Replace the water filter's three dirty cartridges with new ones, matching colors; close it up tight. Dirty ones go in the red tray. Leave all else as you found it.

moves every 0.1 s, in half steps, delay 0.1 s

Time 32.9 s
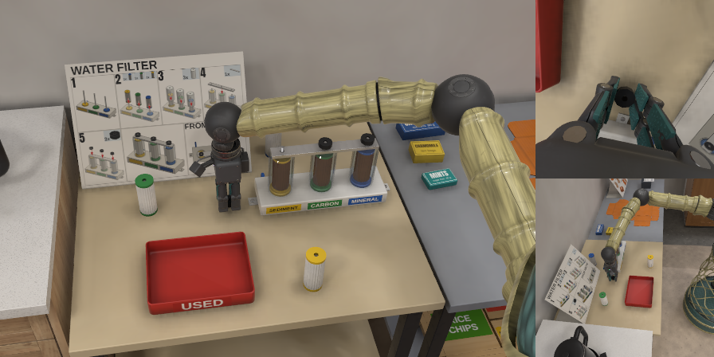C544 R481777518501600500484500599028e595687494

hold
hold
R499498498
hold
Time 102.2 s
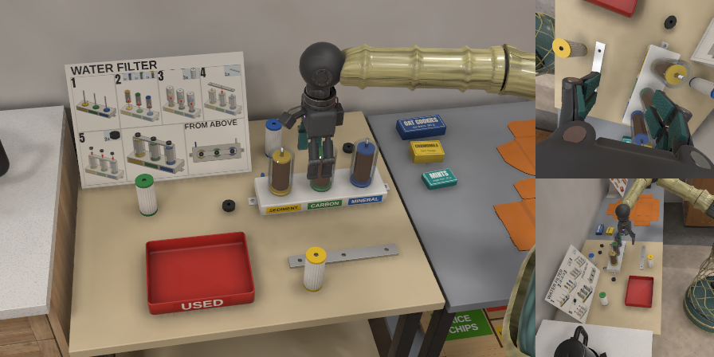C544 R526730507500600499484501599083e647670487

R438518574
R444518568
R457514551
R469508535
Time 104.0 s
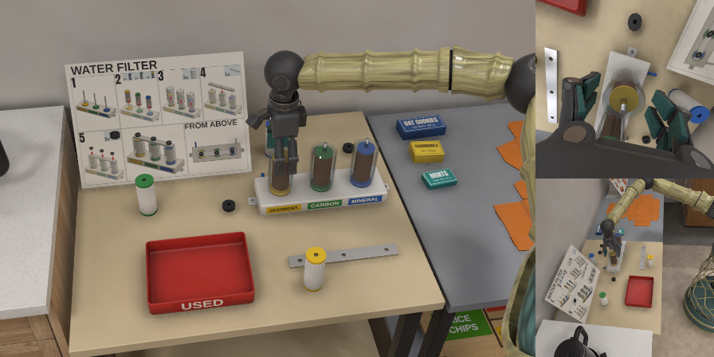C544 R512750527500600500484500599083e626672492

hold
R499498498
R501498497500500500464
hold
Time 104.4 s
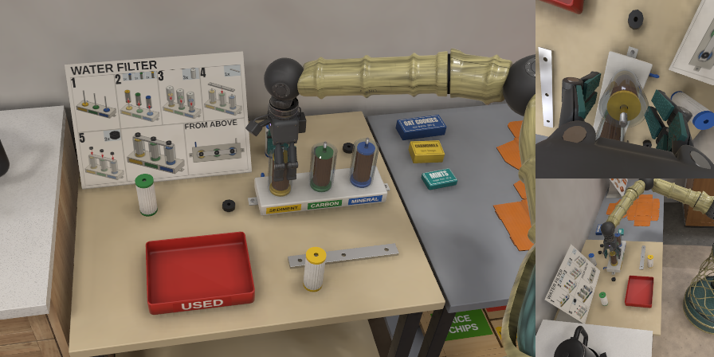C544 R512753527500600500484500599083e626673492

hold
hold
hold
hold
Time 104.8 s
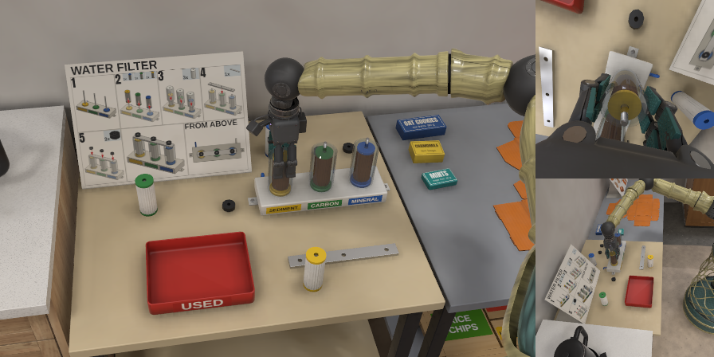C544 R512753527500600500484500599056e626673492

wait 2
R497484499
R497466499
R499436498
R499410498
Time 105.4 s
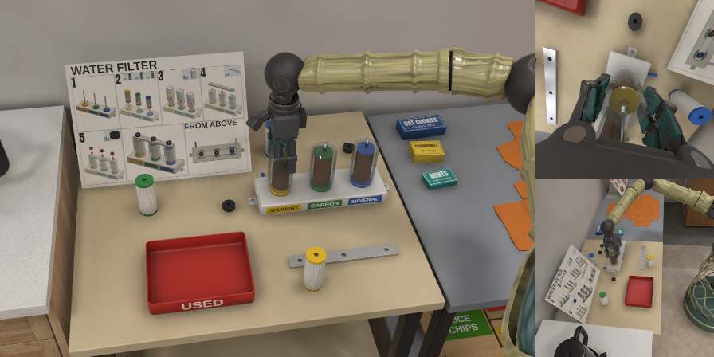C544 R512748527500600499484501599056e626672492

R499394498
R499392498
R499392498502500499500
R499396494
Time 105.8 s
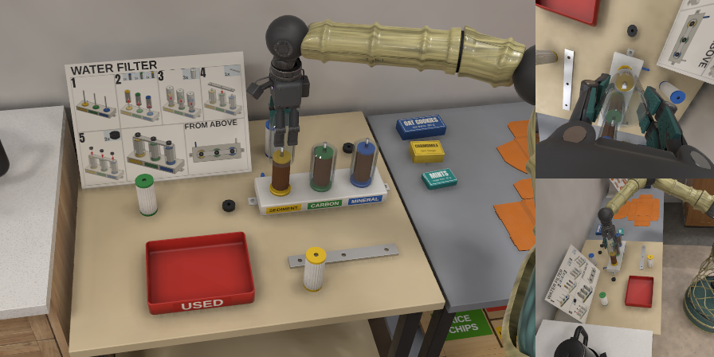C544 R512722527500600500484500599056e627663489

R505416472
R511450450
R516508436e530510500
R517558434
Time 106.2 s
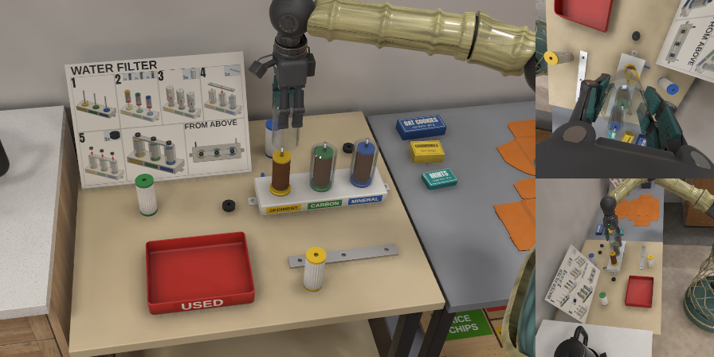C544 R514711519500600501484499599056e630659487

R518584436
R518586436
R516586436
R514586442
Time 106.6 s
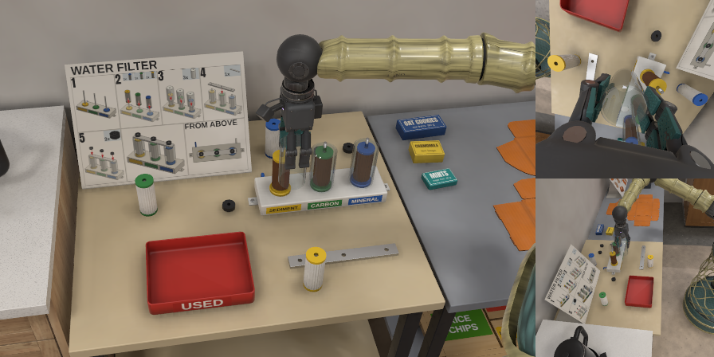C544 R518728505500600501484499599056e637665488

R513592455
R510590467
R505572481
R501548491
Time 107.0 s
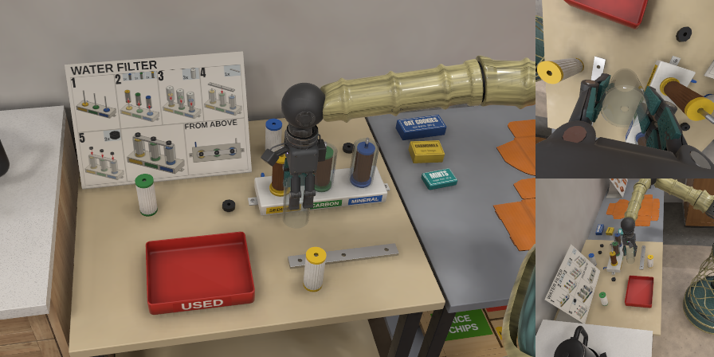C544 R520748496500600501484500599056e639670489

R501522497
R501506497
hold
hold
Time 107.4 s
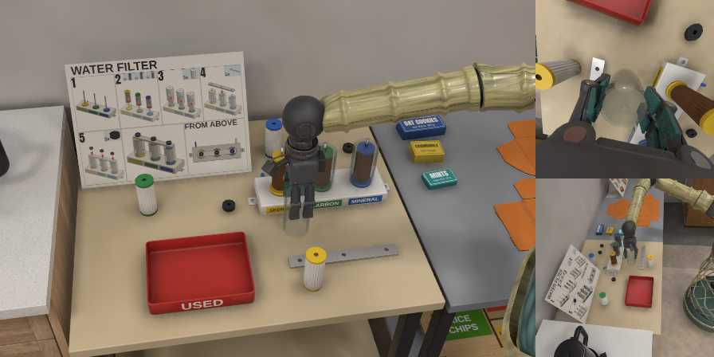C544 R520753496500600500484500599056e639672490

hold
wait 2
R500520500
R500540500e496520506
R500540500
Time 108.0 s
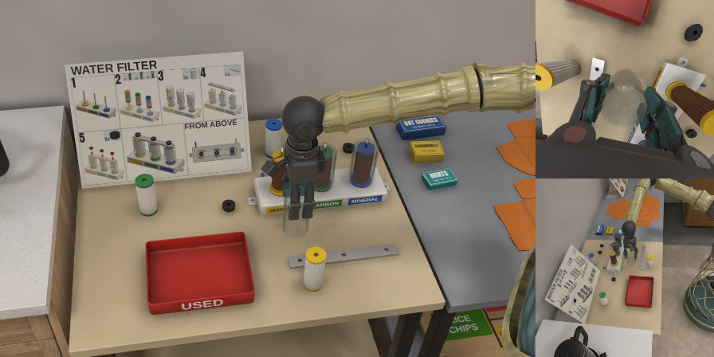C544 R520756496500600500484500599056e638674490

R500528500
R501512497
hold
hold
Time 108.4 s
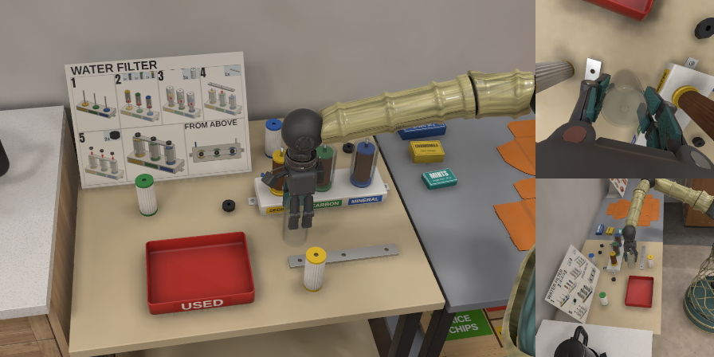C544 R520761496500600500484500599056e638676491

hold
R499500498500498500527
hold
R499498498500500500500
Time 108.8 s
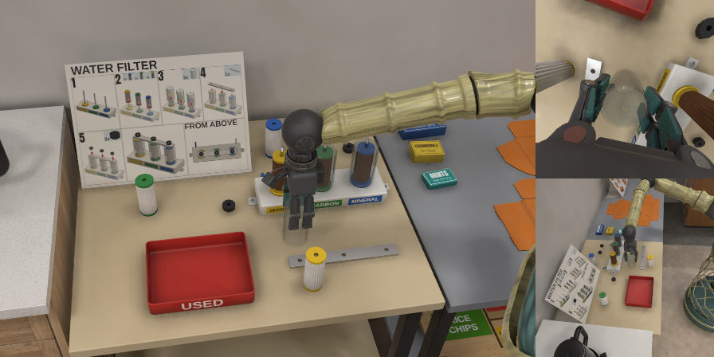C544 R520761496500600500484500599062e638676491

hold
hold
hold
R500472500
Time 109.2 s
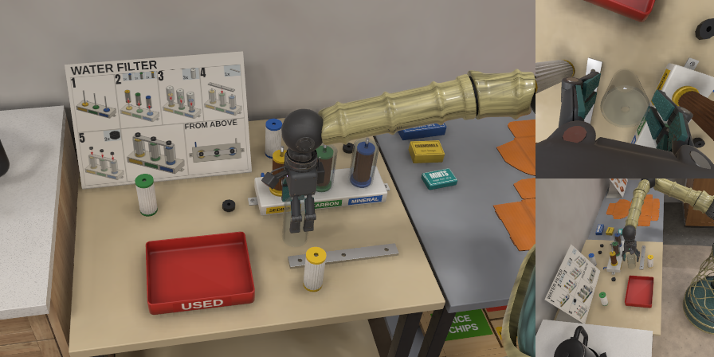C544 R520761496500600500484500599083e638676491

R500440500
R502414504
R504404515
R514412538
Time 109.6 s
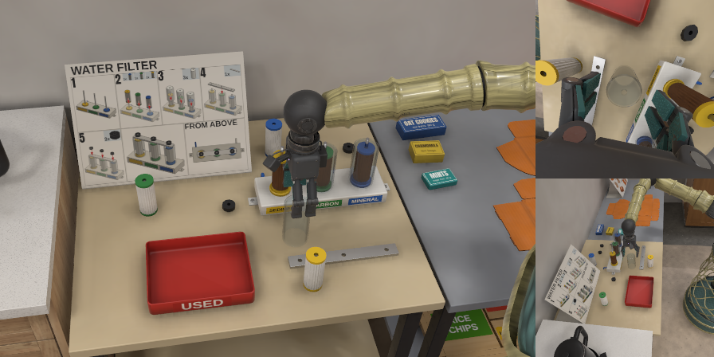C544 R521745498499600500484499599083e641671489

R526428561
R536456578
R540480589
R541498591
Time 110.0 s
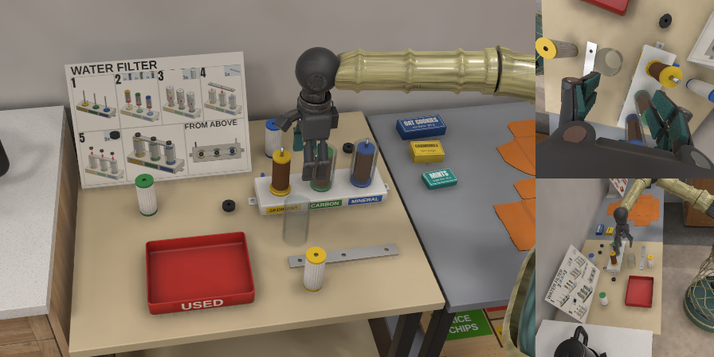C544 R528734514499600500484500599083e646671487

R539504586
R530504565
R519502544e505512502
R508500523
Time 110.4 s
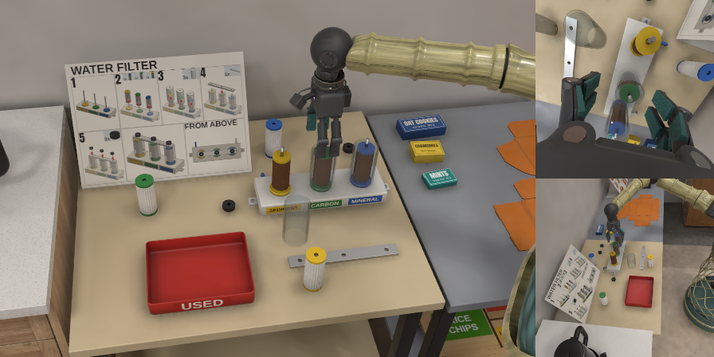C544 R535734528500600499484500599083e649673487

hold
hold
hold
hold
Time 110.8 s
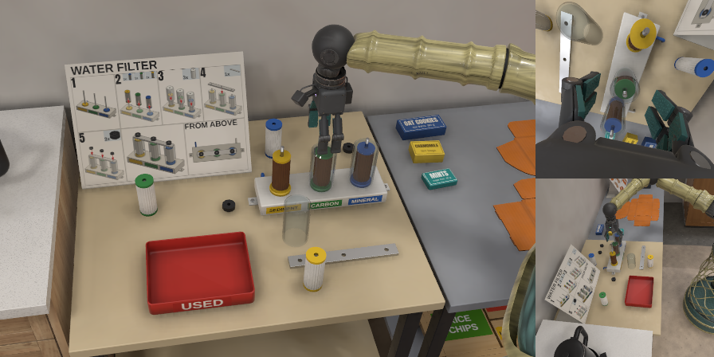C544 R536734530500600500484500599083e649674488

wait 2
R504522500
R508546503
R506560504
R503562503
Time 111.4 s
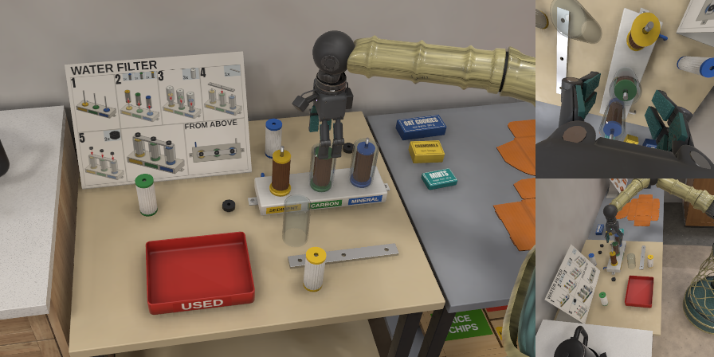C544 R536740530500600500484500599083e649676488

R502554499
R501540497500500500500
R499522498
hold
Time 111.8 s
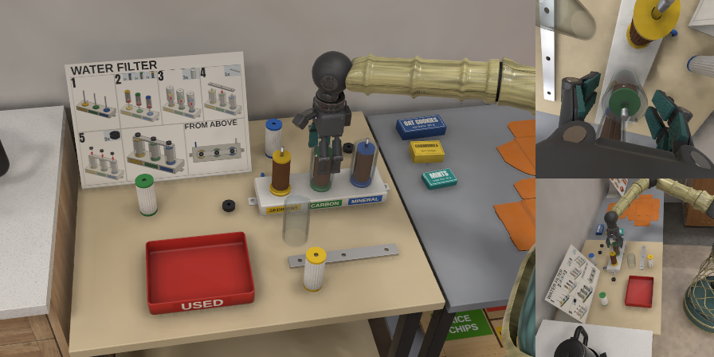C544 R537751531500600500484500599083e649679489

hold
R501496497500500500463
hold
hold
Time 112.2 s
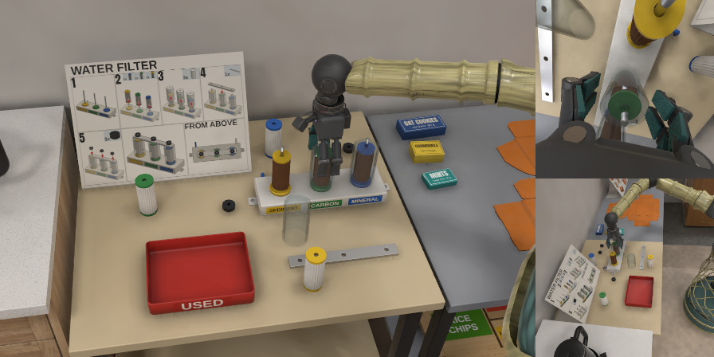C544 R537752531500600500484500599074e649679489

hold
hold
hold
R497486499
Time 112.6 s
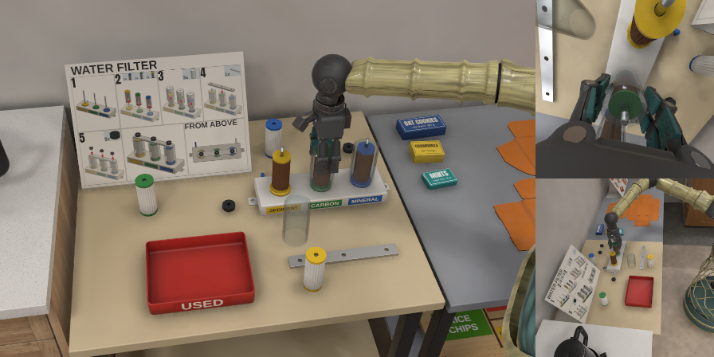C544 R537752531500600500484500599056e649679489

R497468499
R499440498
R501418497
R499402498
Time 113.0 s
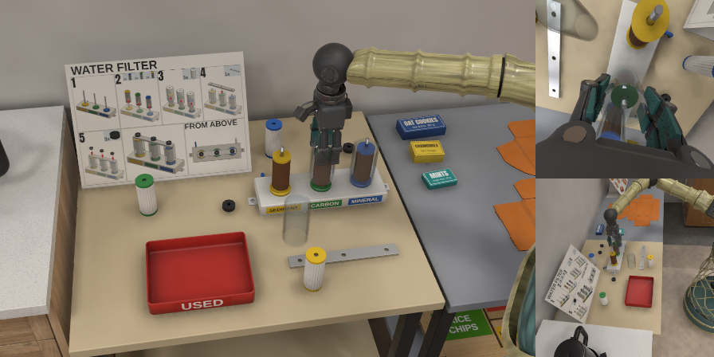C544 R537743531500600500484500599056e649677488

R497398499
R497398499
R500400496e495474493
R503412477e504484494
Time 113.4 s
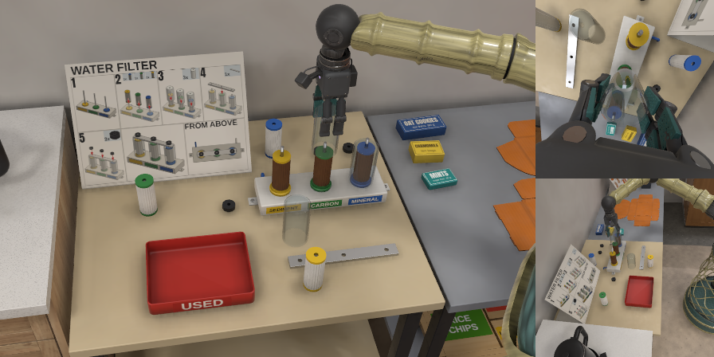C544 R537718530500600500484500599056e649669486

R508434457e514488492
R509474446
R509512444
R509542440
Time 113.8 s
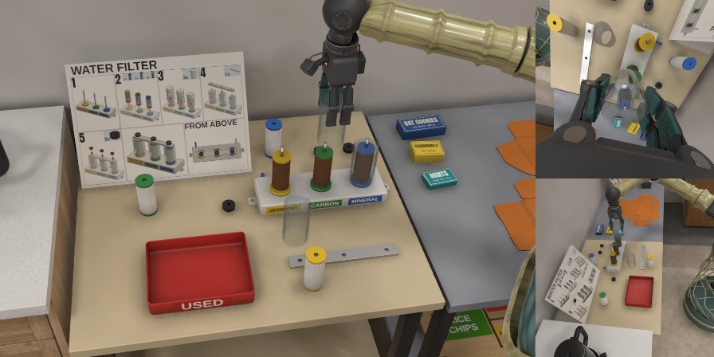C544 R539711521500600501484500599056e652668485

R511556434
R513568434
R513576438
R511586450
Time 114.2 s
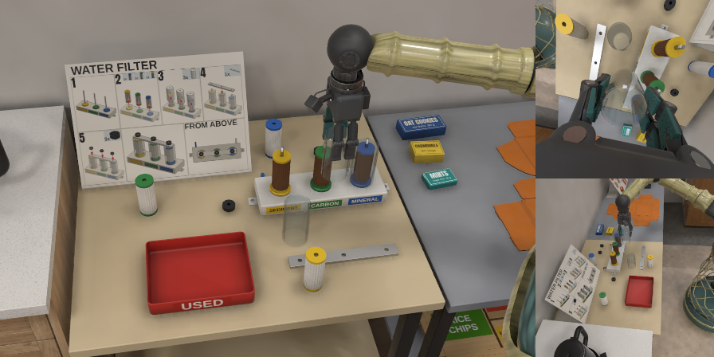C544 R541724508500600501484500599056e658674484

R507592460
R505592472
R503582481
R502566490
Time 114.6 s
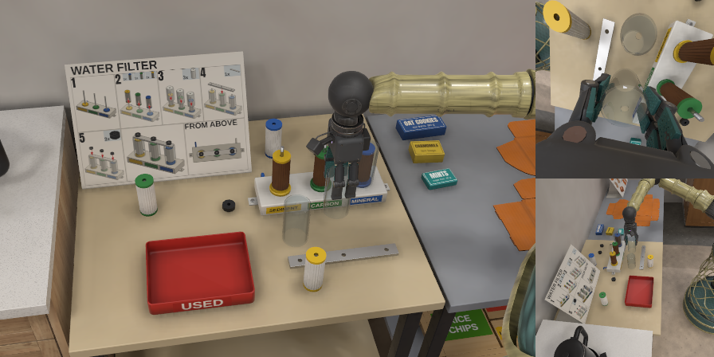C544 R543747500501600500484500599056e662682485

R501542497
R499520498
R499504498
hold
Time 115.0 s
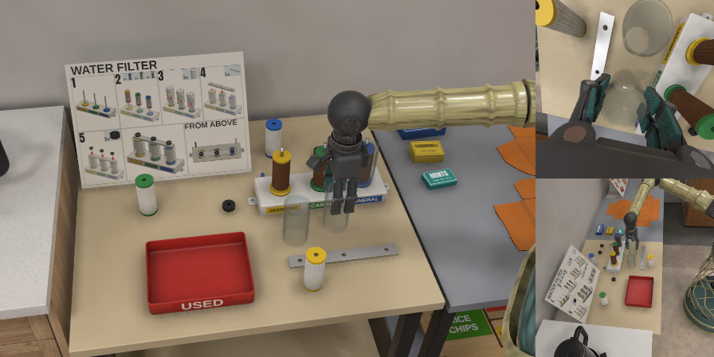C544 R543753500500600500484500599056e662683485

hold
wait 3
R499520498
R499542498
R500542500
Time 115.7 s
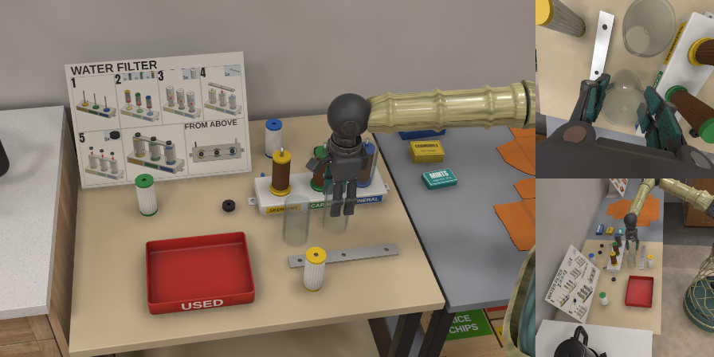C544 R543757500501600500484500599056e661684485

R500526500
R499510498
hold
hold
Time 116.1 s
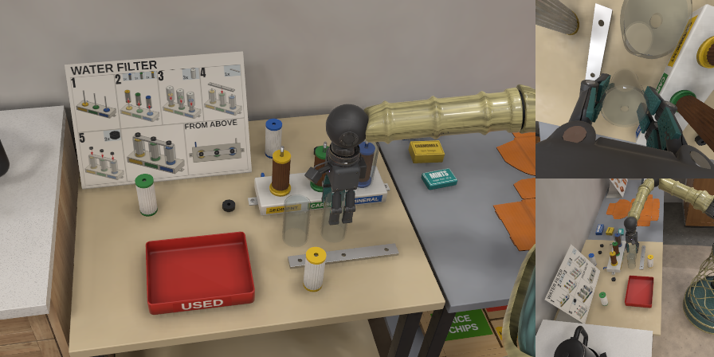C544 R543761500500600500484500599056e661684486

R502500499500500500527
hold
hold
hold
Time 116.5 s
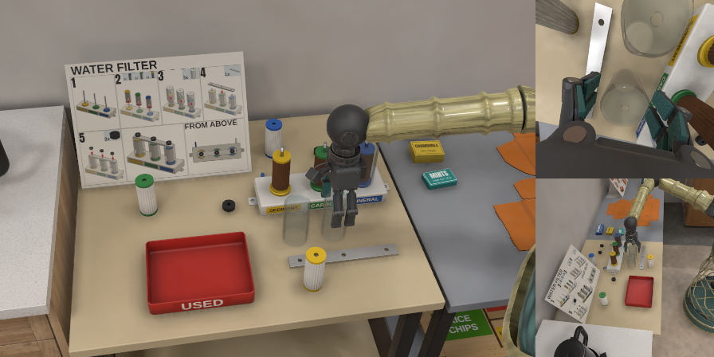C544 R543761500500600500484500599084e661685485

hold
hold
R497470499
R498438501
R502414506e508490494
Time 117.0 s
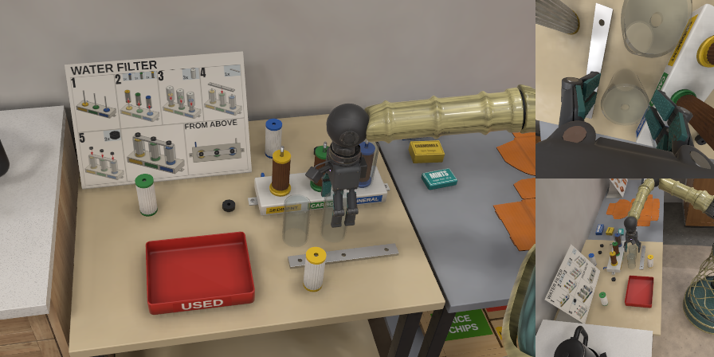C544 R543757500500600500484500599083e662683485

R508404514e510490493
R518412538e514490492
R529428562e518498492
R540458579
